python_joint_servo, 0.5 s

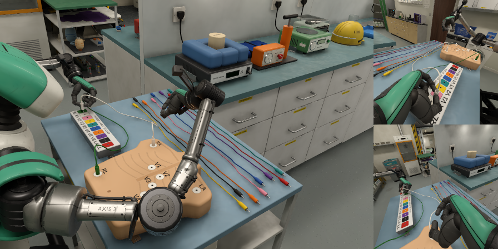R joints 101 40 -54 83 121 -84 12, 535 -68 1029, -53 44 -73, 64 77 0, 5, tips 18 33 107, 18 62 108, 7 43 74, -10 40 66, -21 39 59. L joints 89 100 -69 111 149 -76 -20, 390 294 910, -46 -56 -69, -76 64 -1, 1, tips 17 -35 106, 19 -58 108, 7 -45 62, -10 -43 56, -22 -42 51. Torso joints 114. Base. Camera 95 -792 1523, 51 68 -53, 82 -57 5
right.servo_j([1.757, 0.706, -0.935, 1.449, 2.117, -1.461, 0.217])
right.gripper.move(0.005)
right.move_thumb(0.018, 0.033, 0.107)
right.move_index(0.018, 0.062, 0.108)
right.move_middle(0.007, 0.043, 0.074)
right.move_ring(-0.010, 0.040, 0.066)
right.move_little(-0.021, 0.039, 0.059)
left.servo_j([1.549, 1.744, -1.211, 1.932, 2.601, -1.318, -0.350])
left.gripper.move(0.001)
left.move_thumb(0.017, -0.035, 0.106)
left.move_index(0.019, -0.058, 0.108)
left.move_middle(0.007, -0.045, 0.062)
left.move_ring(-0.010, -0.043, 0.056)
left.move_little(-0.022, -0.042, 0.051)
torso.move(0.114)
base.move(0.000, 0.000, 0.000)

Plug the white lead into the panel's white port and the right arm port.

right.move_middle(0.006, 0.043, 0.073)
right.move_little(-0.021, 0.040, 0.059)
left.servo_j([1.534, 1.738, -1.235, 1.915, 2.616, -1.303, -0.399])
left.gripper.move(0.000)
left.move_thumb(0.019, -0.048, 0.099)
left.move_index(0.021, -0.045, 0.101)
left.move_middle(0.006, -0.045, 0.062)
left.move_little(-0.021, -0.041, 0.051)
